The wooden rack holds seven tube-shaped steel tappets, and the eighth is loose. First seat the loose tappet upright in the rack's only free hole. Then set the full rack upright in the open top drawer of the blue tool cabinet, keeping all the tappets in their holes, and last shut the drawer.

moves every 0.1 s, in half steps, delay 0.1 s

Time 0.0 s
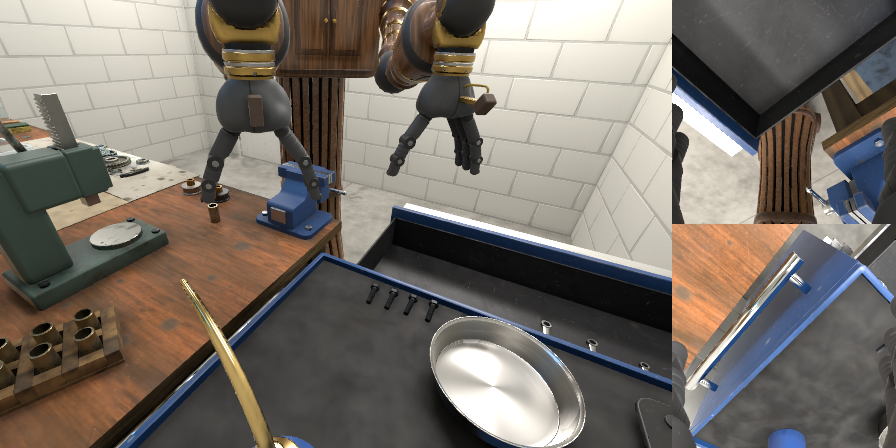C531 R475546351500600500596500527126t500425645i523574647m500574647r477574647e453513430 L545546380500600500404500473126t500576645i523426647m500426647r477426647e537515461

hold
Ri500503499r500503499
Ri500511495r500511495
Ri500517491r500517491
Ri500521487r500521487
Ri500516489r500516489
Ri500511492r500511492
Ri500507495r500507495
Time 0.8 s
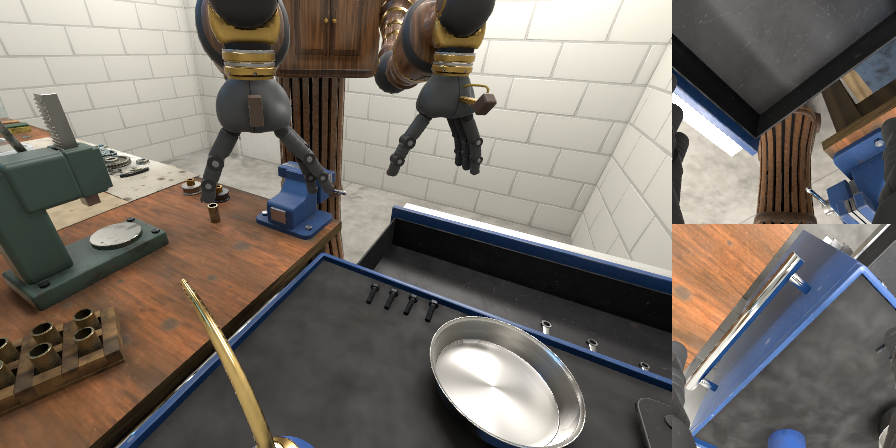C531 R475546351500600500596500527126t500424645i523595635m500574647r477595635e453513430 L545546380500600500404500473126t500576645i523426647m500426647r477426647e537515461

hold
Rt500501500i500502498m500499500r500502498
R490504497498506500500t500503501m500495501
R477510491492514499500t500510504i500498502m500483505r500498502
R464518485488520498500t500504502i500502498m500494502r500502498 L500498502
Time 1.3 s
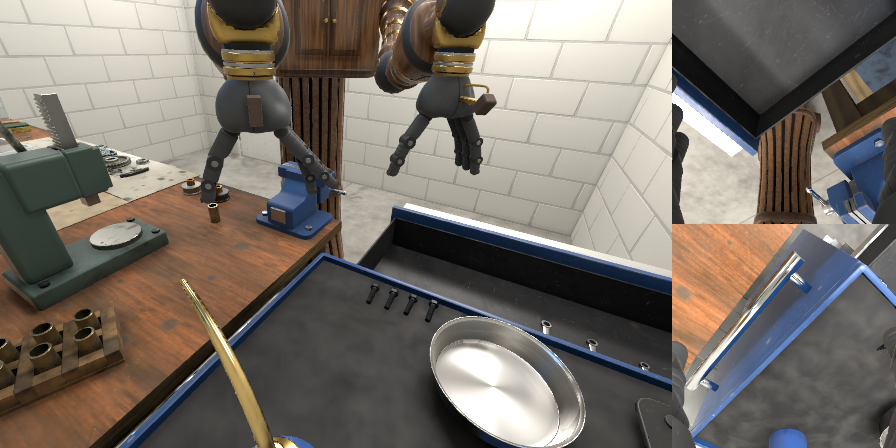C531 R475547351500600499597500525126t500425645i523600631m500572647r477600631e452513430 L545546380500600500404500473126t500576645i523426647m500426647r477426647e537515461

R452522481486526498500t500510503i500501499m500486503r500501499
R447526478484530498500t500499499i500503497m500502499r500503497
R445526478484532500500t500505501i500501499m500493501r500501499
R447526476482532501500t500494497i500504496m500512496r500504496
R447528476482532501500
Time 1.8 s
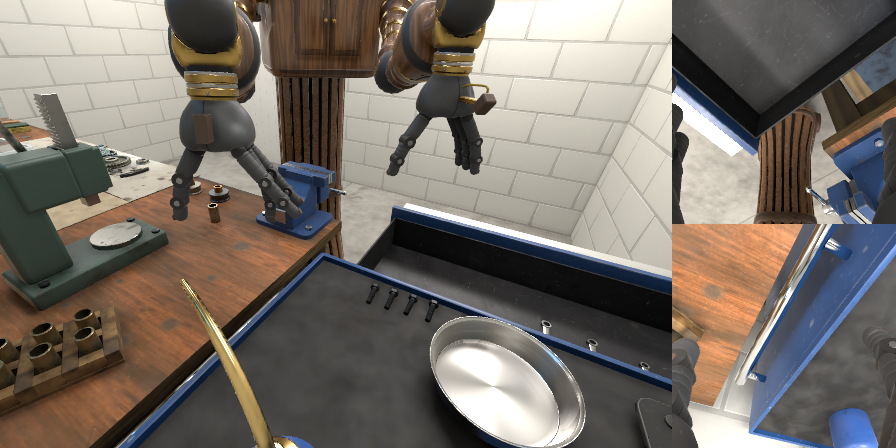C531 R462553345500599486600500500111t500432648i523598633m500560650r477598633e444520433 L545545380500600500404500473126t500576645i523426647m500426647r477426647e537515461

R447528476484532502500i500504496r500504496
R447526476483532504500
R445528478483532506500
R447528476483532506500
R449528476483532506500m500501500
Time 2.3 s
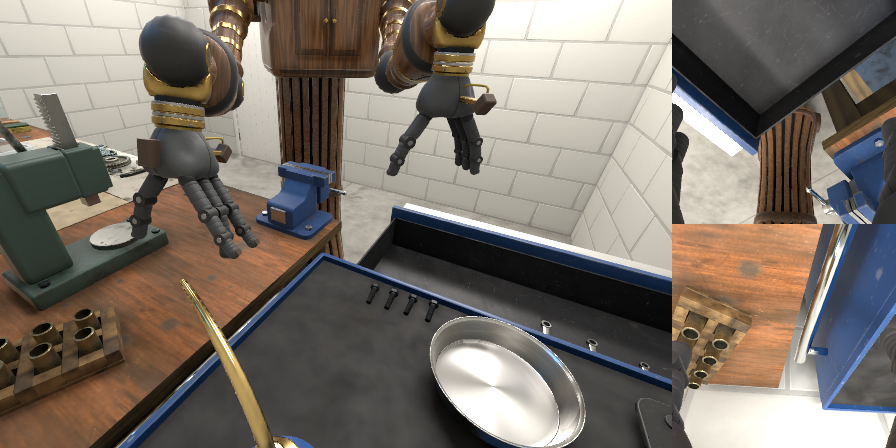C531 R447561337490595472595501469125t500428645i523598634m500571647r477598634e436525436 L545545380500600500404500473126t500576645i523426647m500426647r477426647e537515461

R447528476485532508500t500499500i500504496r500504496
R447528476484532510500
R449526474484532510500
R449526476486532510500
R449526476486532512500i500504497r500504497
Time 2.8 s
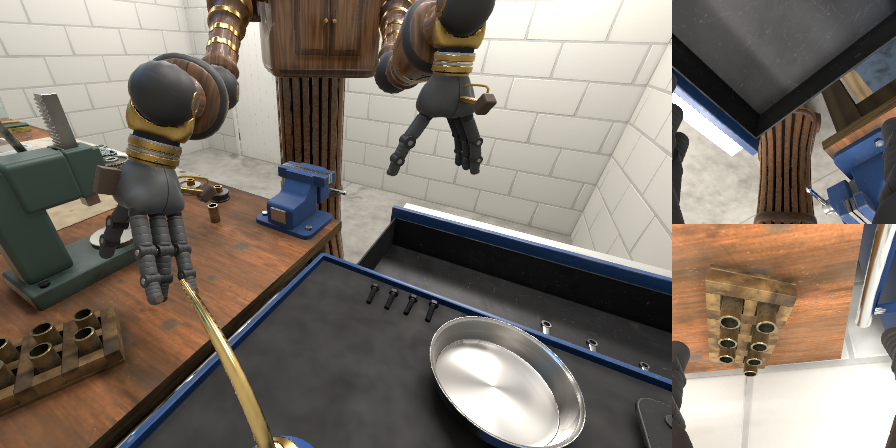C531 R432569330473589464581500441126t500426645i523597634m500572647r477597634e434524436 L545545380500600500404500473126t500576645i523426647m500426647r477426647e537515461

R453524477488530510500
R458522480491526509500
R466516483493520509500i500504496r500504496
R475512488493514507500
R487506494495508503500i500504497r500504497
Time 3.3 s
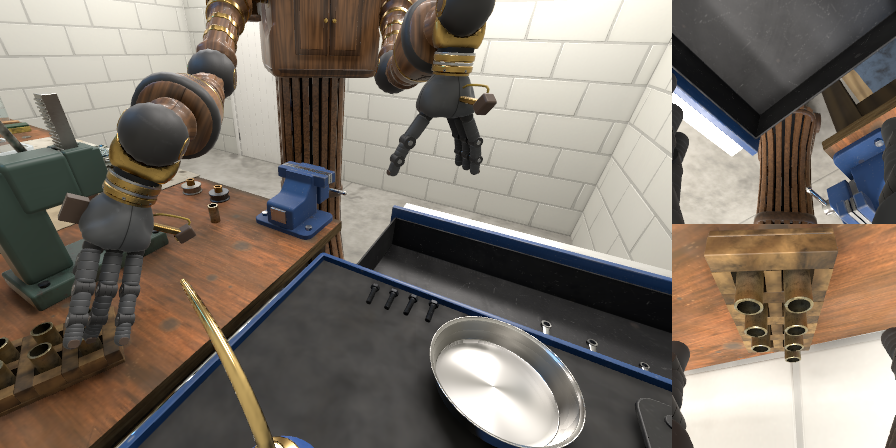C531 R419575324455582465563501422126t500426645i523600632m500572647r477600632e435516429 L545546380500600500404500473126t500576645i523426647m500426647r477426647e537515461

R496502499498504502500i500503498r500503498
R500498500i500503497r500503497
hold
Ri500502498r500502498
R500504500 L500504500
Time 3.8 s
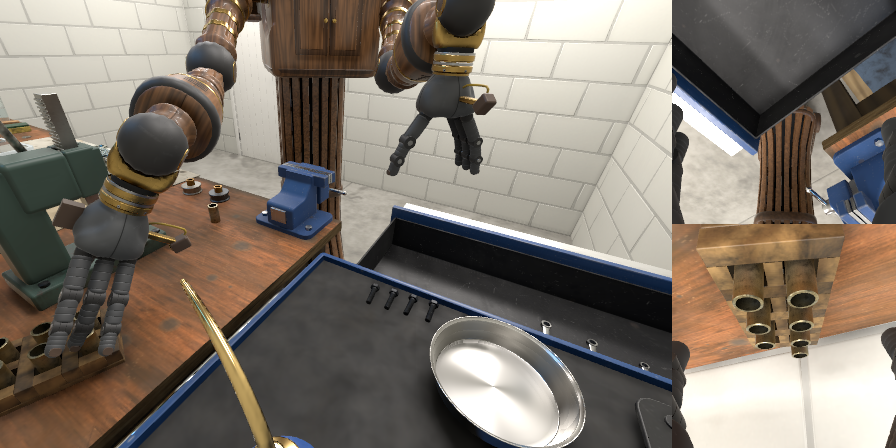C531 R417576323453581465559500419126t500426645i523600631m500572647r477600631e436514427 L545545380500600500404500473126t500576645i523426647m500426647r477426647e537515461

R500518500e500516498 L500518500e500518500
R500534500e500536500 L500534500e500536500
R500546502e500542498 L500546500e500546500
R500548500e503534496 L500548500e500544502
R500542500e500534498 L500542500e500540502
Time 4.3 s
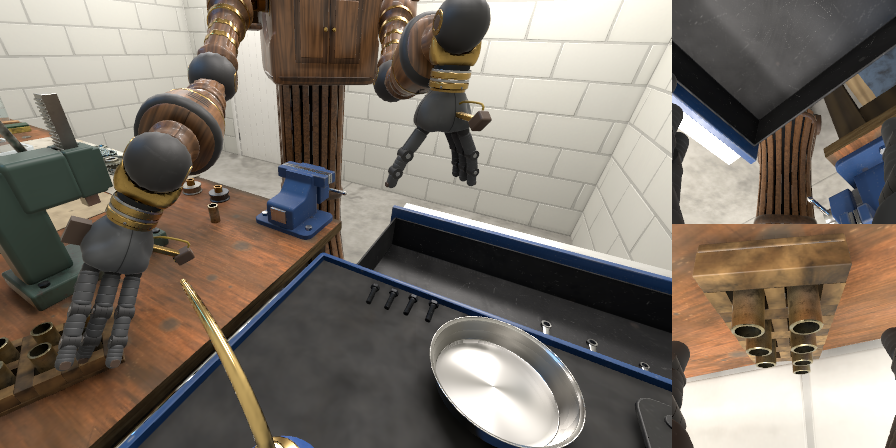C531 R417583323453581465559500419126t500426645i523601631m500572647r477601631e436519427 L545553380500600500404500473126t500576645i523426647m500426647r477426647e537521461

R502536500e500536498 L500538502e500538500
R500534500e500538500 L500536502e500538500
R500530500e498542502 L500530502e500538498
R500518500e497538504 L500516500e501528496
R500504502
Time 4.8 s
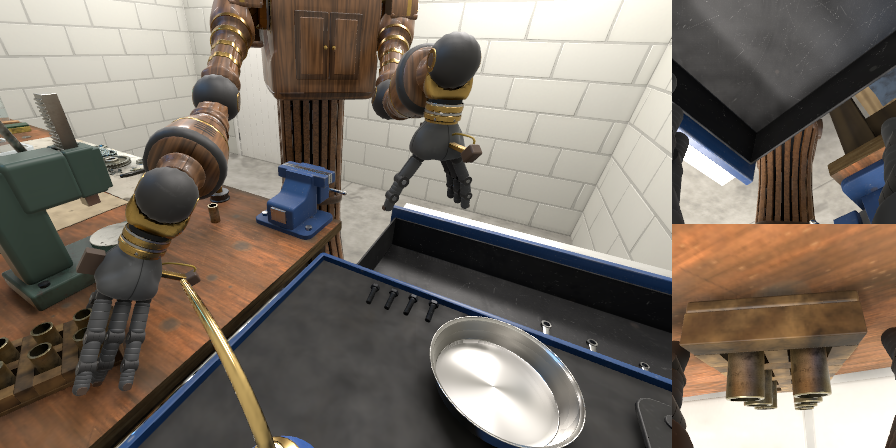C531 R417594323453581465559500420126t500426645i523601631m500572647r477601631e436530427 L545564380500600500404500473126t500576645i523426647m500426647r477426647e537532461

hold
hold
hold
Ri500502498m500499500r500502498
R499502504t500509500m500491500
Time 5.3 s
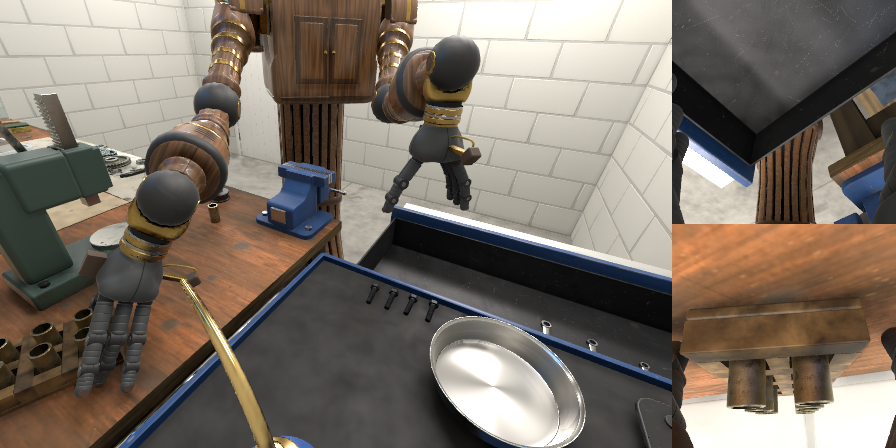C531 R417595323453581465559500420126t500426645i523601631m500572647r477601631e436533428 L545564380500600500404500473126t500576645i523426647m500426647r477426647e537533461

R501502508502502500500t500512500m500488500
R501500508t500511500i500502498m500489500r500502498 L500500502
Rt500508499m500489499
Rt500506500m500489500
Rt500506500m500495500
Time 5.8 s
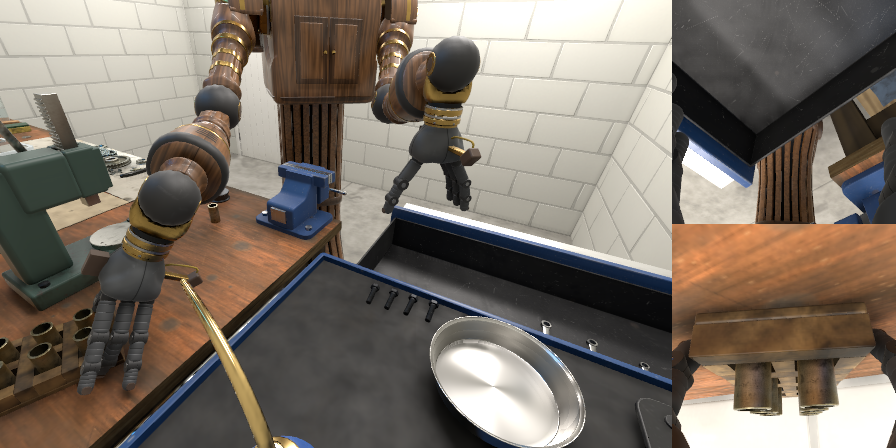C531 R417595324452581466559501419102t500439645i523600631m500558647r477600631e436534428 L545564380500600500404500473126t500576645i523426647m500426647r477426647e537533461

R500500502t500501500
R506500513498496500500t500507502i500501499m500481501r500501499
R513500524498490500500t500519502i500498502m500462497r500498502
R519500537500486500500t500529501i500495504m500451491r500495504
R525500548502482500500t500530500i500493505r500493505
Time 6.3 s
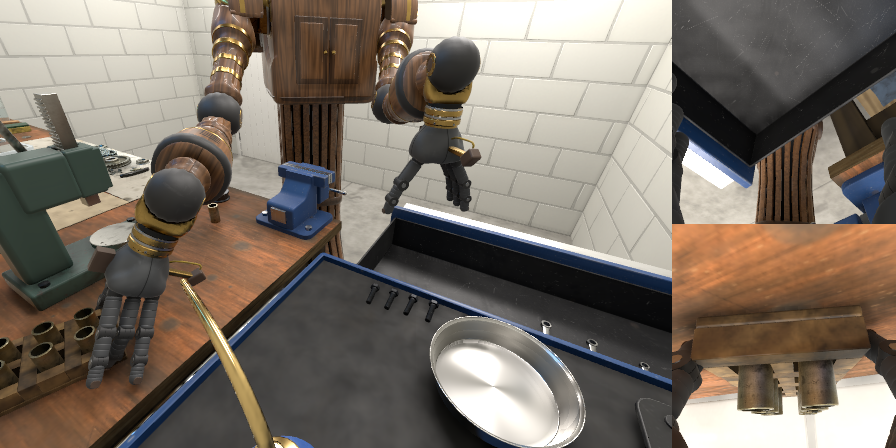C531 R418595326453581464561500421095t500440646i523599632m500553647r477599632e435539433 L545564380500600500404500473126t500576645i523426647m500426647r477426647e537533461

R530500555502478500500t500534498i500493505m500451489r500493505
R534500559500476500500i500493505r500493505
R535500564500476500500i500493504r500493504
R535500564502476500500t500532499i500494504r500494504
R533500563502474500500
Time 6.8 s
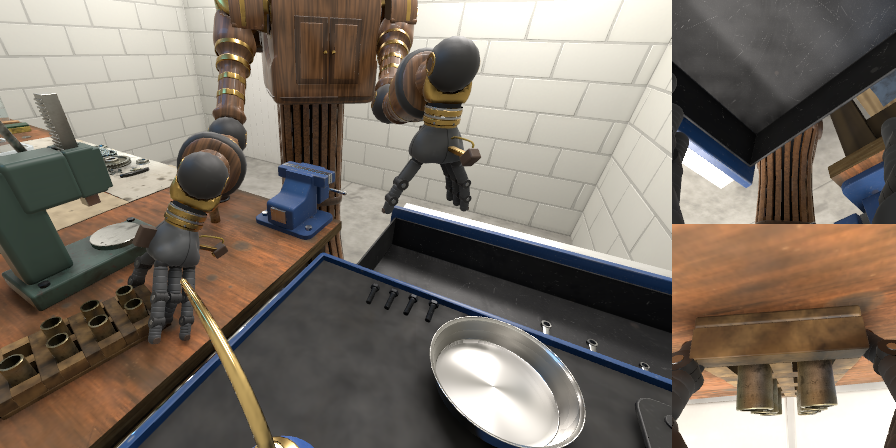C531 R427595341462581455576500435093t500441645i523589640m500552647r477589640e431556451 L545564380500600500404500473126t500576645i523426647m500426647r477426647e537533461

R533500561500474500500i500495503r500495502
R534500559500476500500i500497501r500498501
R532500557502476500500i500499501r500498501
R527500550502478502500i500498501r500497501
R524500544500482502500
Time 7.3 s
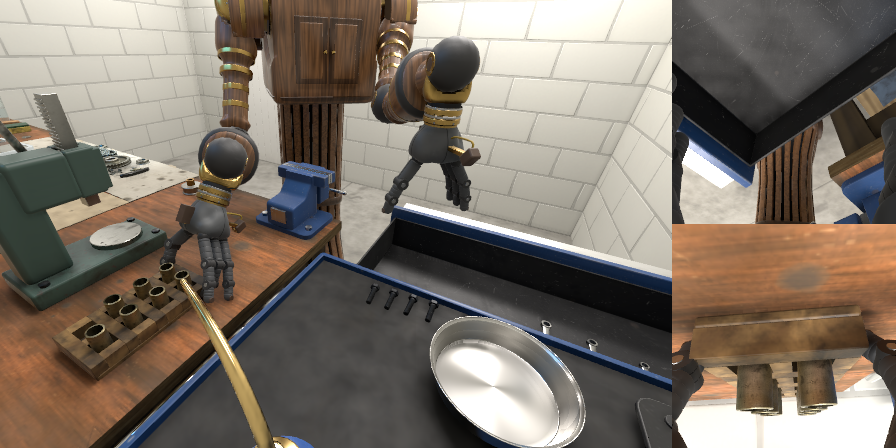C531 R436595357474581448589499455093t500441645i523585642m500552647r477584643e429566469 L545564380500600500404500473126t500576645i523426647m500426647r477426647e537533461

R519500535500486500500t500533499i500500499
R514498526502490500500i500499500r500497501
R508498513502494502500i500497502
R503498505i500494503
Ri500495502
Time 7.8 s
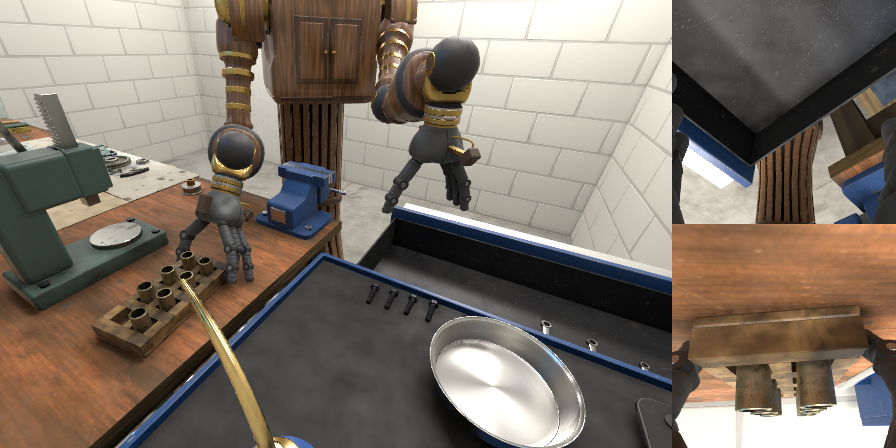C531 R440595366480581445594500465093t500440645i523584642m500551647r477578645e429569477 L545564380500600500404500473126t500576645i523426647m500426647r477426647e537533461

Ri500497501
Rt500525500m500463494
Rt500509501i500499501m500487500
Rt500499500m500501500
Rt500498500i500500501m500502500
Rt500497500m500503500
Rt500496500i500499500m500503500
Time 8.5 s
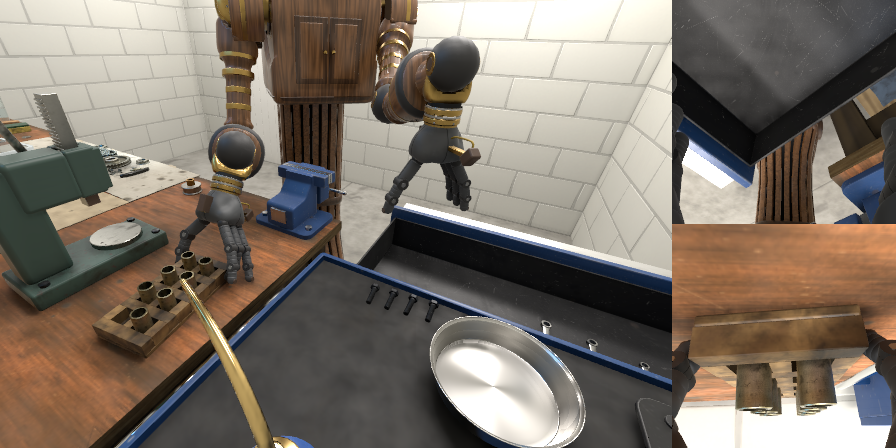C531 R440595366480581445594500465099t500438645i523585643m500554647r477578645e429569477 L545564380500600500404500473126t500576645i523426647m500426647r477426647e537533461

Rt500491500i500510493m500513500r500512494
Rt500493500i500511492m500511500r500514492
Rt500498500i500515489r500517490
Rt500501500i500511491r500515490
R500496500t500501500r500511492
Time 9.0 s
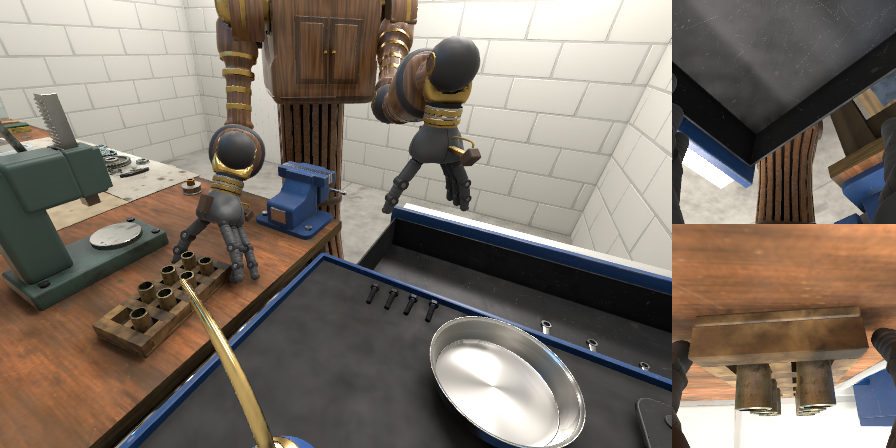C531 R440595366479581445594500465117t500431645i523597634m500566647r477594636e429569477 L545564380500600500404500473126t500576645i523426647m500426647r477426647e537533461

R500476500i500504497r500506495
R500454500502500498500
R500438500511500496500
R498432498519500493500r500501499
R498438498519500493500
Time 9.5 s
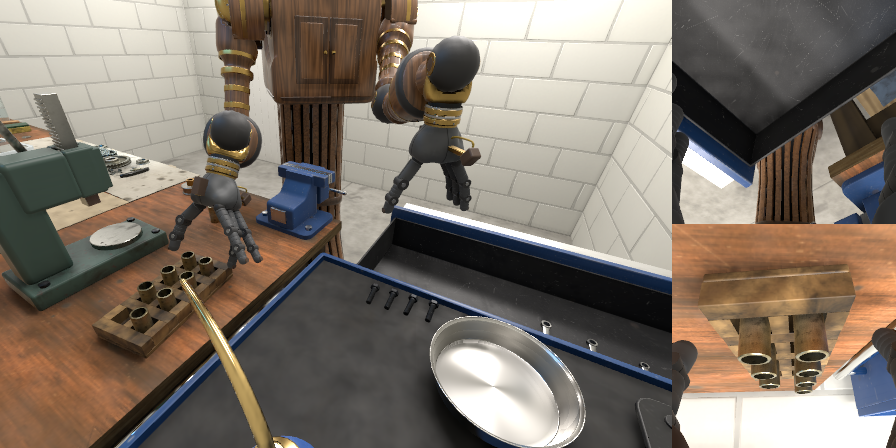C531 R441584366481584450594500465117t500432645i523603629m500566647r477602630e429568473 L545564380500600500404500473126t500576645i523426647m500426647r477426647e537533461

R498452498517500494500
R500474500513500496500
R500490500
hold
hold
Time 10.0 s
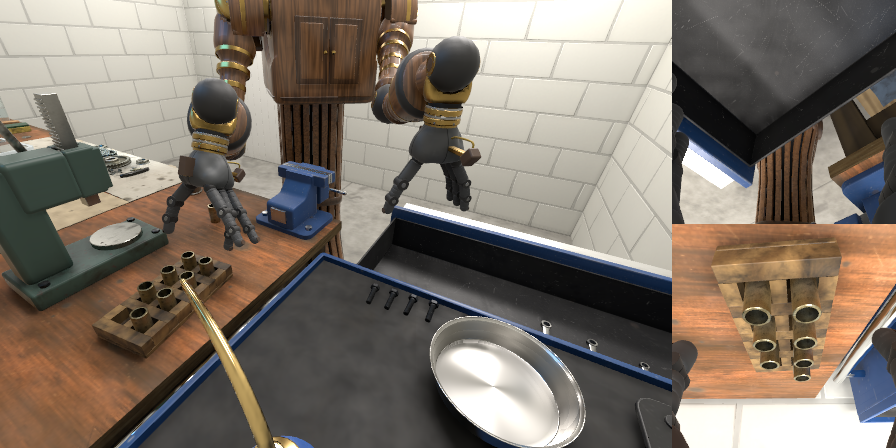C531 R440576365485590459594500465117t500432645i523602629m500566647r477602629e427563462 L545564380500600500404500473126t500576645i523426647m500426647r477426647e537533461

R492502513503508496500t500504500m500497500
R484504526505516491500t500512500m500489500
R477506535508520485500
R472506540509524483500t500509499m500490499
R471506544509528483500t500506500m500490500
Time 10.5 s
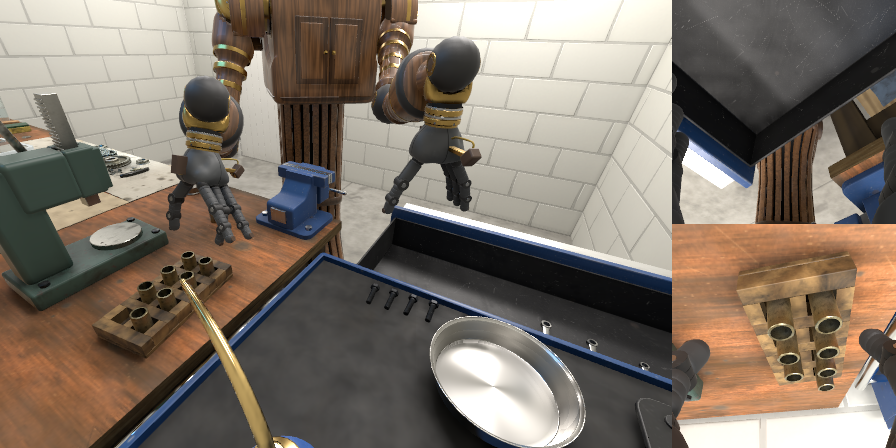C531 R437577371488593465589495454097t500442645i523602629m500556647r477602629e421563463 L545564380500600500404500473126t500576645i523426647m500426647r477426647e537533461

R471506546511530483500t500505500m500489500
R473506547511530483500t500506500m500488500
R475504545509530481500t500507500m500489500
R478502543509530483500t500509500m500488500
R479500545508530485500t500509500m500495500
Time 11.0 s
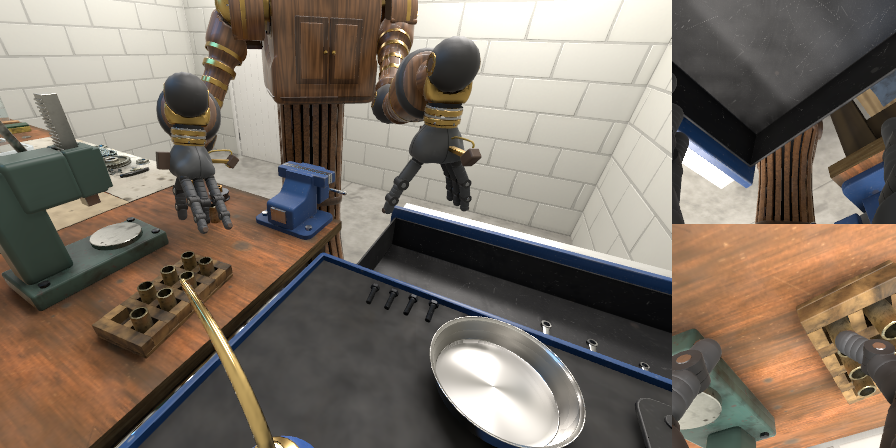C531 R429579384495597476570486430073t500449645i523602629m500540647r477602629e403561468 L545564380500600500404500473126t500576645i523426647m500426647r477426647e537533461

R483496544508532485500t500509500m500495500
R486494542508532487500t500508500m500497500
R488494543510532487500t500508500
R490492543512532488500t500503499m500494499
R492490541512532490500t500512498i500498502m500480495r500496504
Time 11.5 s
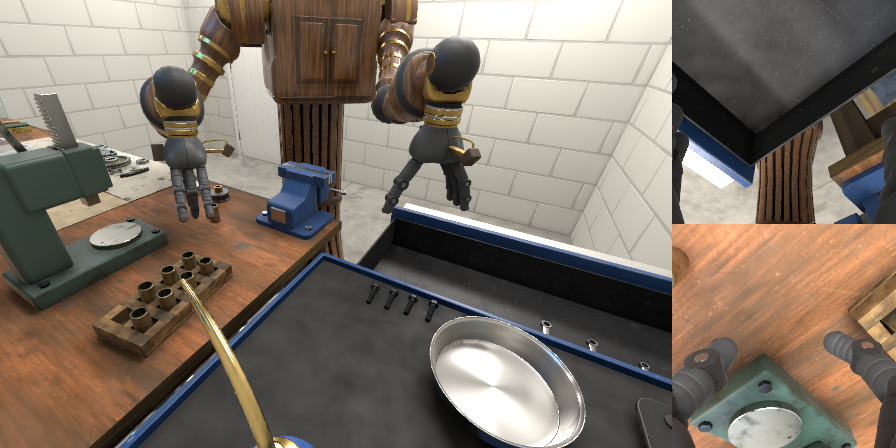C531 R425578396501599484544485411055t500461645i523602629m500534647r477602629e386554474 L545564380500600500404500473126t500576645i523426647m500426647r477426647e537533461

R496488542512532490500t500502500i500500499m500498500r500501500
R498488542512534490500t500503500m500506501
R498488542510534489500i500502498
R498488542510532487500i500502498
R500488540510530487500m500502500
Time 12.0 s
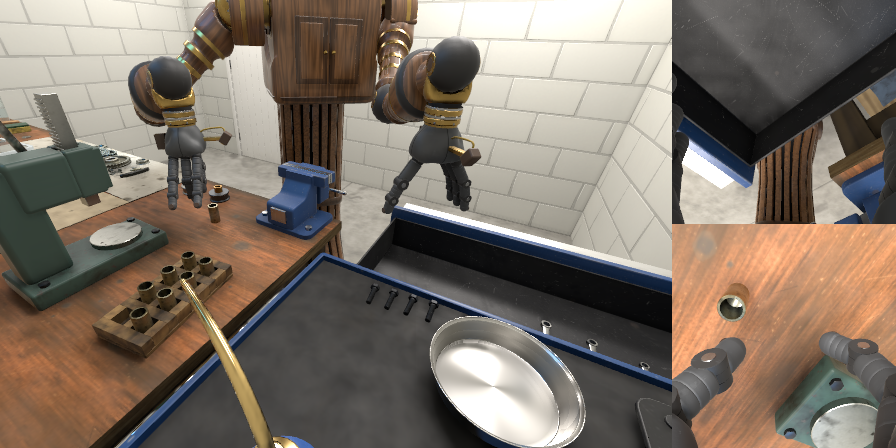C531 R424575408508599493513492401049t500465645i523599632m500532646r477602630e372544477 L545564380500600500404500473126t500576645i523426647m500426647r477426647e537533461

R501490536510528489500
R502490531509524491500
R500492524507518493500
R500494516505512495500i500503498
R499498508
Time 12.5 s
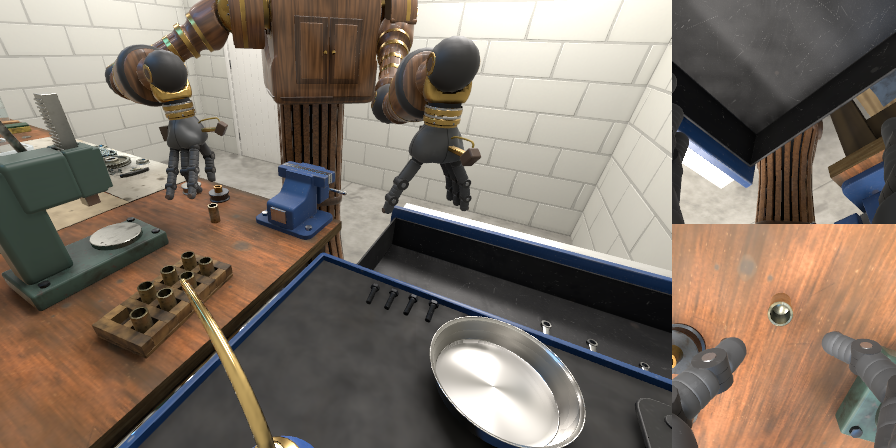C531 R425573417515599498490499401050t500465645i523599633m500533646r477602630e358527479 L545564380500600500404500473126t500576645i523426647m500426647r477426647e537533461

Ri500504496
hold
R500498500i500502498
hold
R502502502
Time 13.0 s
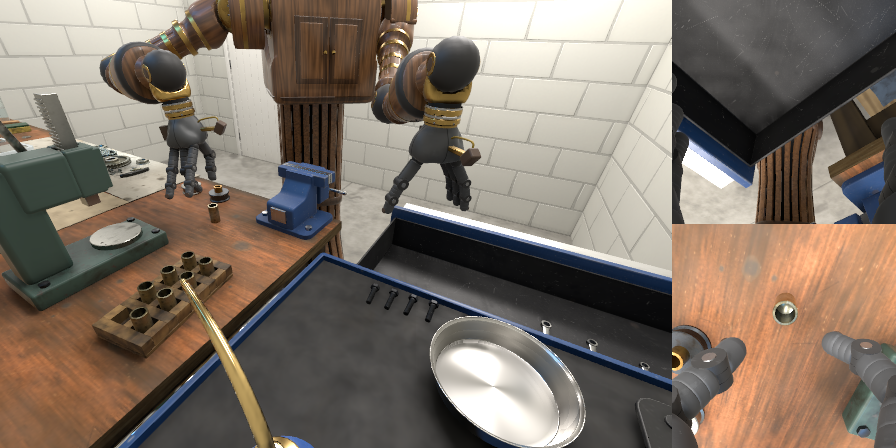C531 R425572418515599498489500401050t500465645i523602629m500533646r477602630e355523479 L545564380500600500404500473126t500576645i523426647m500426647r477426647e537533461

R502518500
R502534498
R502542498
R504544501
R504544501
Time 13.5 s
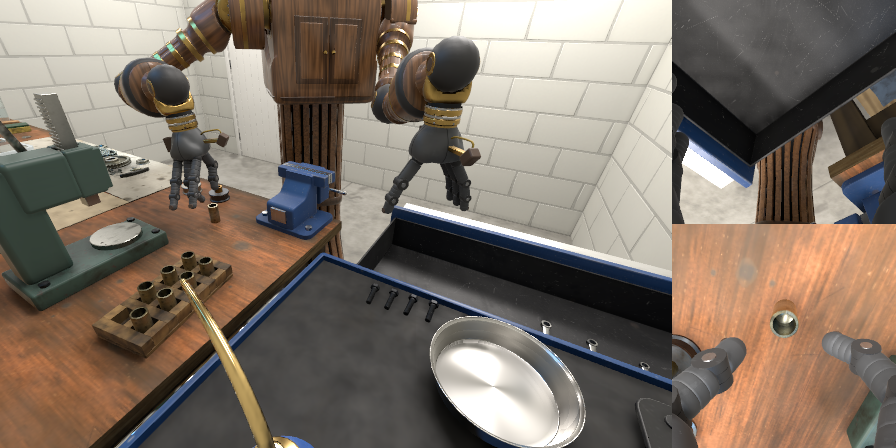C531 R425580417516599499489500401050t500465645i523603629m500533646r477602630e360532482 L545564380500600500404500473126t500576645i523426647m500426647r477426647e537533461

R504542501
R504534501
R504526501
R502514500
hold
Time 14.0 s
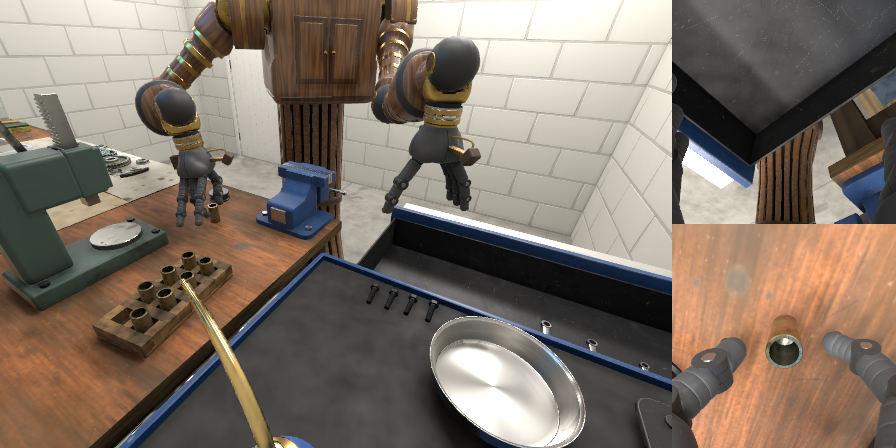C531 R426590417516599499489500401050t500465645i523603629m500533646r477602630e368543487 L545564380500600500404500473126t500576645i523426647m500426647r477426647e537533461

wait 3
Rt500505500m500495500
hold
Rt500505500m500495500
Rt500505500m500495500
Rt500505500m500495500
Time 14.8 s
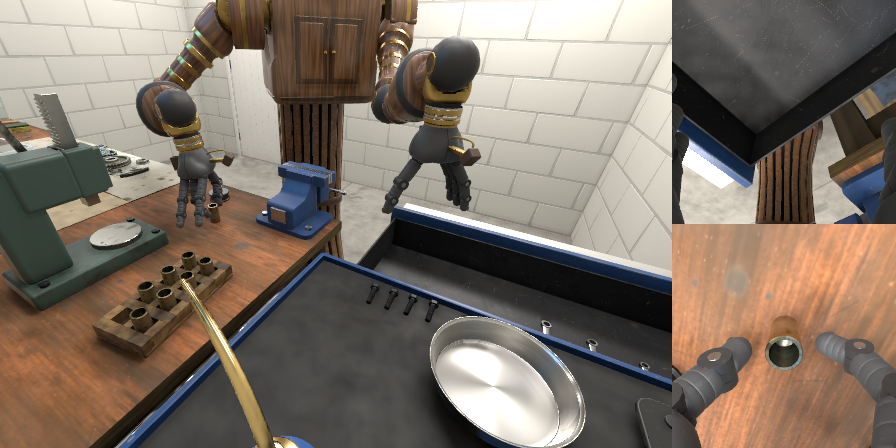C531 R426590417516599498489500401041t500470645i523603629m500528647r477602630e368544488 L545564380500600500404500473126t500576645i523426647m500426647r477426647e537533461

Rt500505500m500495500
Rt500505500m500495500
Rt500505500m500495500
Rt500505500m500495500
Rt500505500m500495500
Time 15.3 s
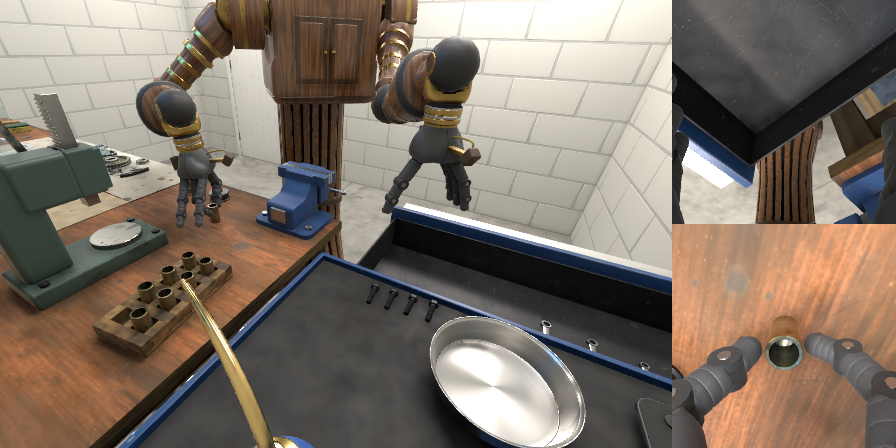C531 R426590417516599498489500401026t500477645i523603629m500521646r477602630e368544488 L545564380500600500404500473126t500576645i523426647m500426647r477426647e537533461

Rt500505500m500495500
Rt500505500m500495500
Rt500505498i500499501m500492497
Rt500515494i500495504m500477489r500498502
Rt500524488i500494505m500464479r500495505
Rt500526486i500494505m500462476r500492507
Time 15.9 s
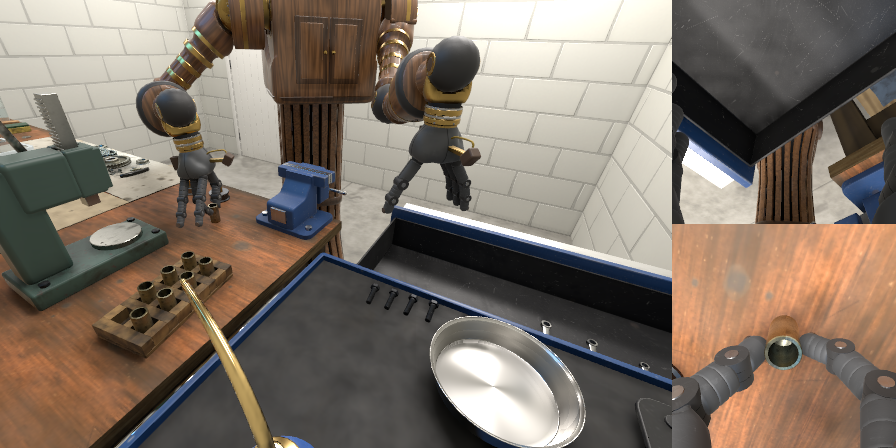C531 R426590417515599498489500401018t500481645i523601630m500517646r477602630e368544488 L545564380500600500404500473126t500576645i523426647m500426647r477426647e537533461

Rt500526487i500494505m500461477
Ri500494505r500494505
Ri500493505r500494504
Ri500493504m500461476
Ri500493504
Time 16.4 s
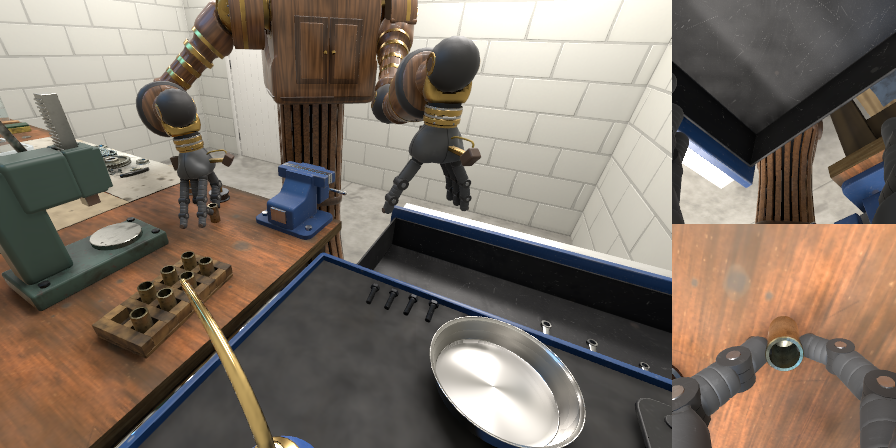C531 R426590417516599498489500401016t500482644i523592638m500516646r477591638e368544488 L545564380500600500404500473126t500576645i523426647m500426647r477426647e537533461

R500486498500502500500i500493504
R499462494500504500500i500493504
R498452475500510500500
R497458449500520500500
R497470427500530500500i500497501r500504497
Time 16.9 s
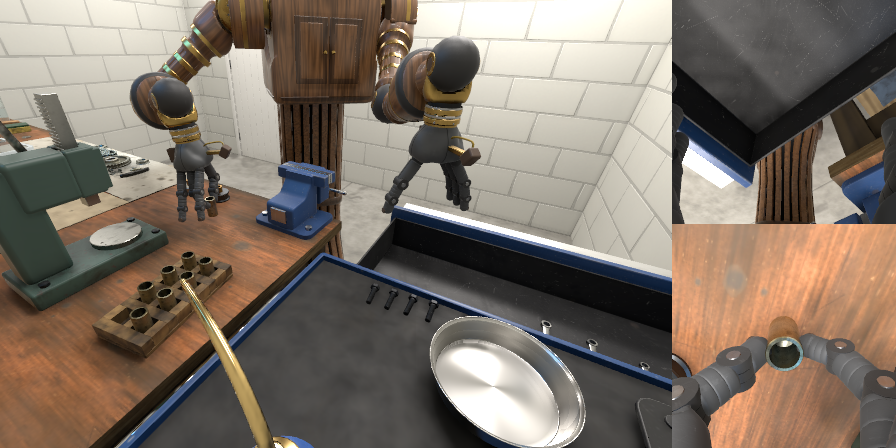C531 R426583415515599498485500401016t500482644i523582644m500516646r477584643e366541484 L545564380500600500404500473126t500576645i523426647m500426647r477426647e537533461

R494478416500534500500
R494482414500534500500
R494482414500534502500
R494480416498534502500
R494480416498534500500
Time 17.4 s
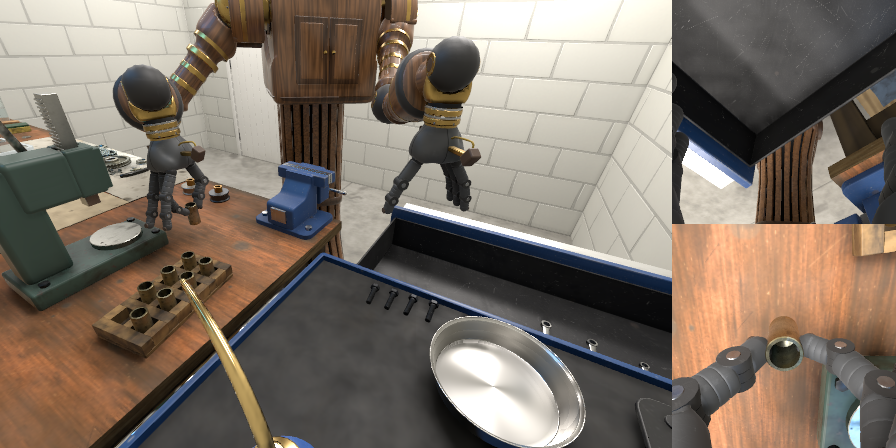C531 R424577392514599494455501411016t500482644i523579645m500516646r477584643e381549469 L545564380500600500404500473126t500576645i523426647m500426647r477426647e537534461

R494482416498534500500
R494482414498534502500
R494480414500536502500
R494480414500536502500
R494480414498534502500
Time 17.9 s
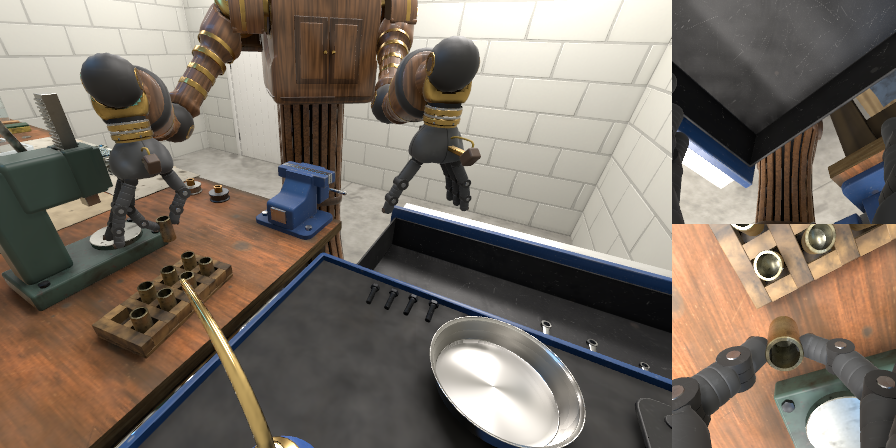C531 R423572368511599490428501430016t500482644i523579645m500516646r477583643e397548451 L545564380500600500404500473126t500576645i523426647m500426647r477426647e537534461

R494480414498534502500
R492480416498534502500
R492482416498534502500
R495490424498532500500
R495504437498526502500
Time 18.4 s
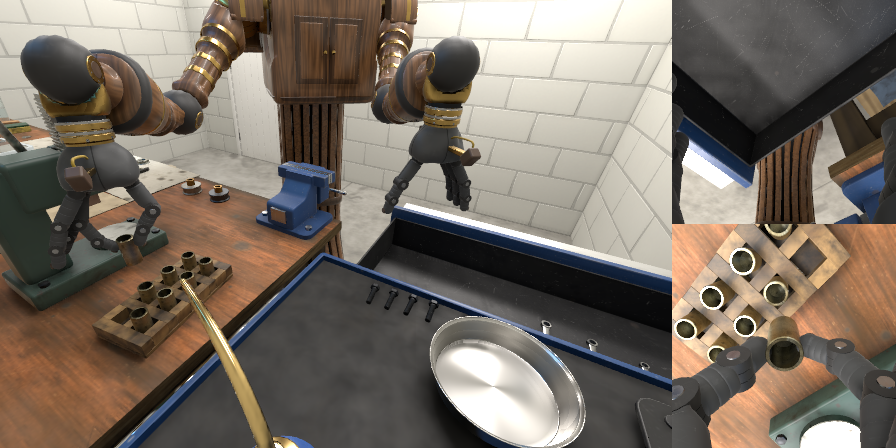C531 R421567344507599487410501457016t500482644i523579645m500516646r477583643e412536433 L545564380500600500404500473126t500576645i523426647m500426647r477426647e537534461

R496520457498518502500
R497530479
R497526495
R498512502
R498502500498502500500
